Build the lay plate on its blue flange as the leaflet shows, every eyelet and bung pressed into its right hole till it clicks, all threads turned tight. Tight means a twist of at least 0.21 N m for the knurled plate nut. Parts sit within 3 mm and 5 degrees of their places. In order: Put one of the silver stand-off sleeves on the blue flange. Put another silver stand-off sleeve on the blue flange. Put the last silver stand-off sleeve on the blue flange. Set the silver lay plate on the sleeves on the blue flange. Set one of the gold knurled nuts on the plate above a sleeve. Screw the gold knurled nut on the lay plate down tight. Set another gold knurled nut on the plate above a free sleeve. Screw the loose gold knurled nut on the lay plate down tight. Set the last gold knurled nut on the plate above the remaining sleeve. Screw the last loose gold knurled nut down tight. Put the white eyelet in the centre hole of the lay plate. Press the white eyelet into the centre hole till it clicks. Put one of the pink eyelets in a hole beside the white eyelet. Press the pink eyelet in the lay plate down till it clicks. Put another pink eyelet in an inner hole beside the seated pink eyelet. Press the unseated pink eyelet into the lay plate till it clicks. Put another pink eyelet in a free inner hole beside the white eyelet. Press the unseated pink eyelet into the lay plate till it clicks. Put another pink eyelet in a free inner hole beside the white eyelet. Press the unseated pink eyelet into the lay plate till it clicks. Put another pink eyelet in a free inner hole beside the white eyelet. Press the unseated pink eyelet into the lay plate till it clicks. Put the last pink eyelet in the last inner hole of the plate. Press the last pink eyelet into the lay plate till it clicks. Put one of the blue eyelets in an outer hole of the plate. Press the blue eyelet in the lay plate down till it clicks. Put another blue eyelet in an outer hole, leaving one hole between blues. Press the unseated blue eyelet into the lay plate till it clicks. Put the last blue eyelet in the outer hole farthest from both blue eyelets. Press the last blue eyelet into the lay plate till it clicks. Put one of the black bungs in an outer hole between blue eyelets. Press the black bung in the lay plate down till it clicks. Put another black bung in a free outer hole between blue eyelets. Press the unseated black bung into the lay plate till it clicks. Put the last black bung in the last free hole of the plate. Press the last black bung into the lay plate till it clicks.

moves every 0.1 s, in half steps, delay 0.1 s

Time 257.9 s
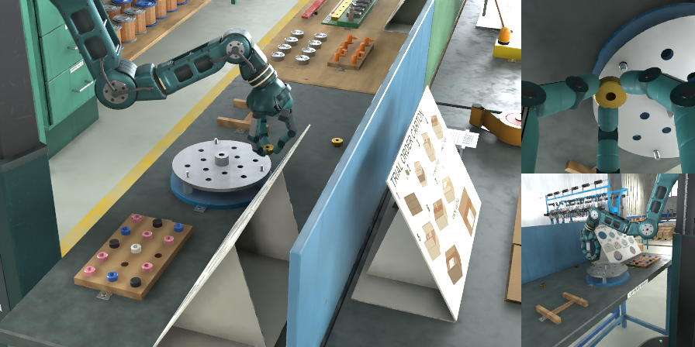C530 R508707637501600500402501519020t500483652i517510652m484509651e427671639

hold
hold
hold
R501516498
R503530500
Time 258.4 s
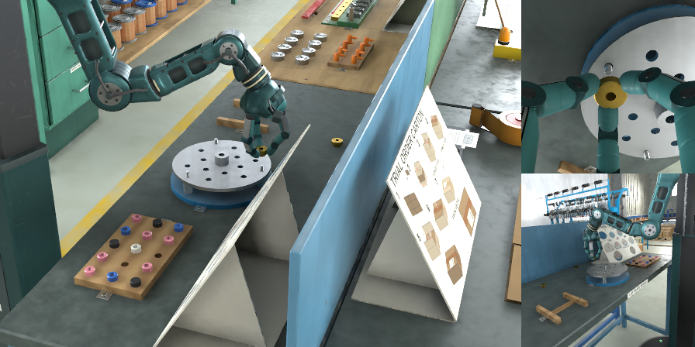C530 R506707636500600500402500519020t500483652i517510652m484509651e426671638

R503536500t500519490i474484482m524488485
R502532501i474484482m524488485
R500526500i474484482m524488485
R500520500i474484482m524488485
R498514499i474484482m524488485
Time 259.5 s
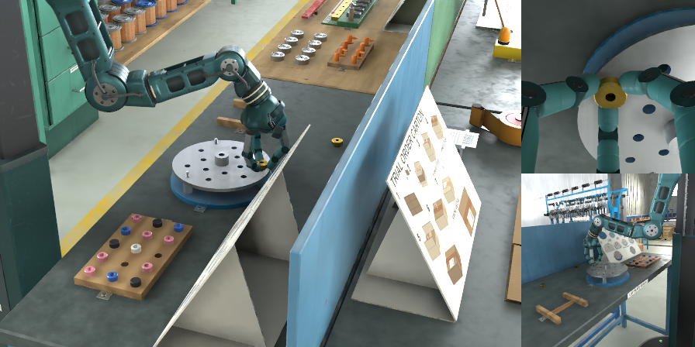C530 R506716637501600500402501520020t500483652i517510652m484509651e424672638

R501502496500588500500i474484483m524488485
R501502496500592500500i474484483m524488485
R501502496500594500500i474484483m524488485
R501502496500594500500t501519490i474484483m525489485
R501502496500594500500t501519490i474484483m525489485
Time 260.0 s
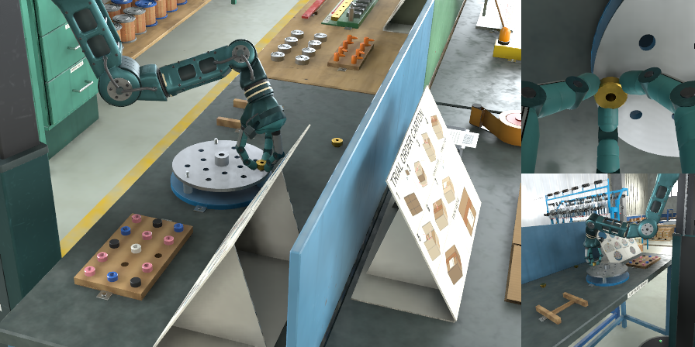C530 R506716636500600500439500579020t500483652i517510652m484509651e431670642

R501502496500594500500t501519490i474484483m525489485
R500502497500594500500t501519490i474484483m525489485
R501502496499588502500t501519490i474484483m524489485
R501502496500558503500t501519490i474484483m524489486
Rt501519490i474484483m524489486
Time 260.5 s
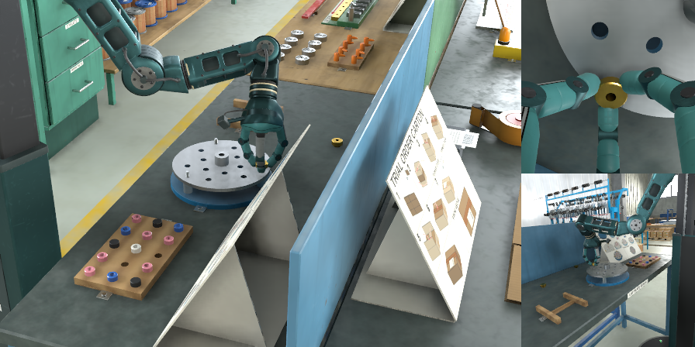C530 R506716636501600500516500599020t500483652i517510652m484509651e443664644

Rt501518490i474484483m524489486
Rt501519490i474484483m525489486
Rt501514493i480488488m519492490
Rt500505498i493495497m507497497
R501500496t500499500i500500501m499500500
Rt500499500i501500500
R501502498500494500500t500498500i501500500m499501500
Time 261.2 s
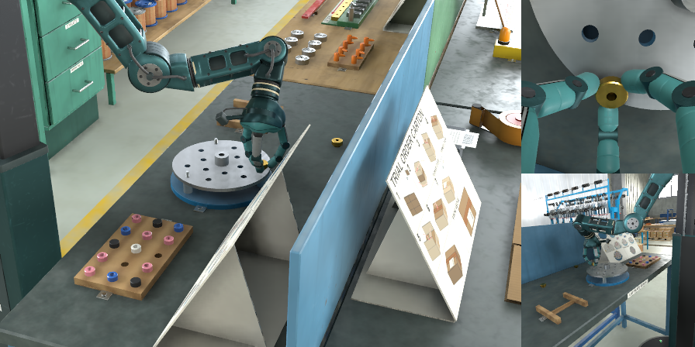C530 R506716636500600500526500597023t500482652i519511653m483510652e445663644

R501504498501458498500t500497500i501500499m498501500
R500502500501420498500t500493500i503502499m495503500
R497500500500400500500t500490500i507504499m492504500
R499498502500394500500t500491500i508504499
R500500500500394500500i504502500
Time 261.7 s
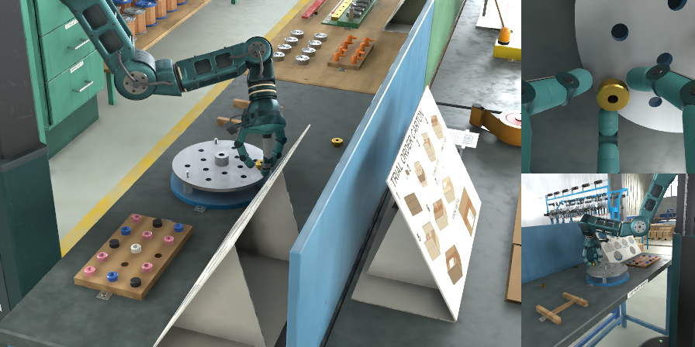C530 R506716636499600500471500596037t500474652i524514652m477513652e438667643

R498500499498394499500t500497501m498501501
R498500499500396497500m499501501
R497500500501402498500
R490500505500436500500
R481500507
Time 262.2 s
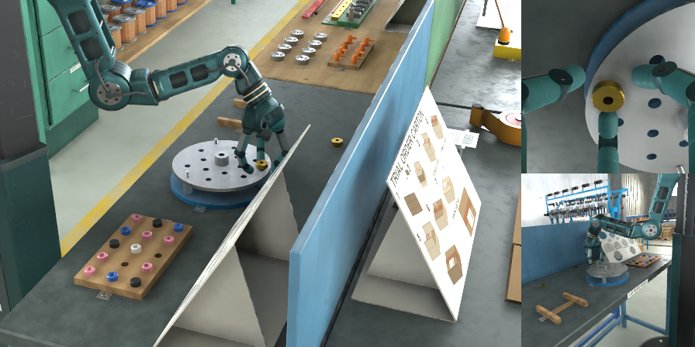C530 R505716636500600500410499543045t500469653i527516652m474515653e425672639

R474500499500496500500
R474500488
R471500488
R467500495t500502499
R468502507
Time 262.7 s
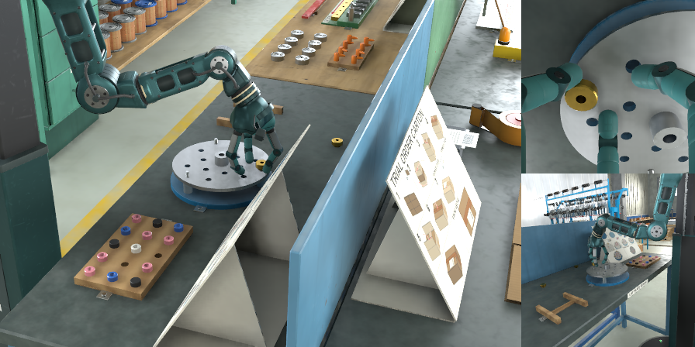C530 R499716635500600500405500533047t500466654i527515652m474515653e419673638

R471502518t500505498
R479500530t500506498
R491500537t500506499
R509500542
R525502535
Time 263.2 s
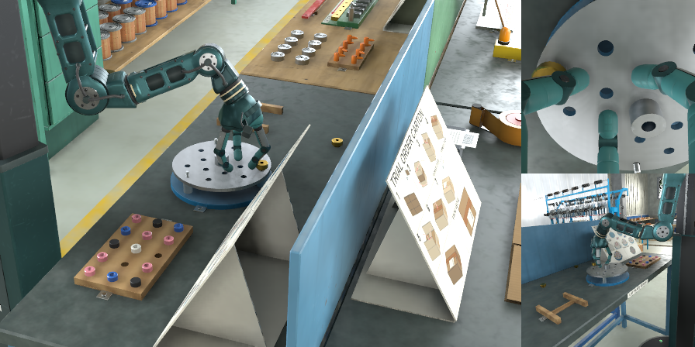C530 R493716639500600500406500534041t500475651i527515652m474515653e413674639

R535502520t500496501
R537502506t500493502
R535500490t500490503
R532500478t500488504
R523500464t500487504
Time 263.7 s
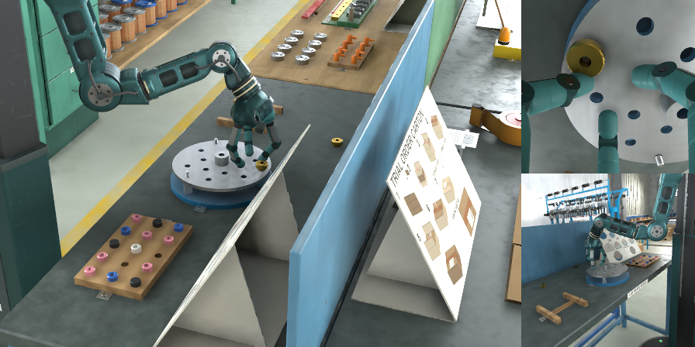C530 R501716643500600500405500532040t500476651i527515652m474515653e420673640

R508502457t500489503
R492502461t500495501
R481500473t500502499
R472498489t500505499
R470500501t500505499
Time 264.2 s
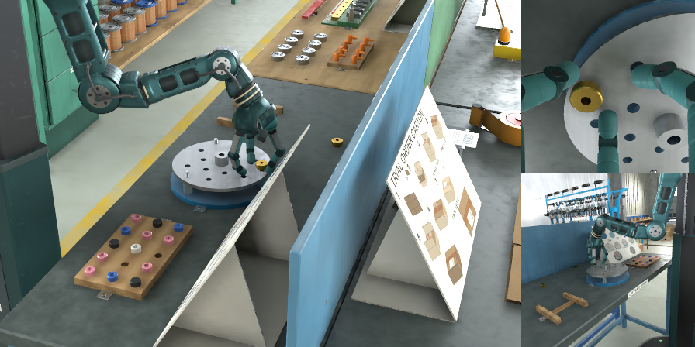C530 R501716635500600500405500533048t500464654i527515652m474515653e420673638

R471500509t500503499
R473502519t500505499
R481500528
R493500539t500506499
R509500542t500504499
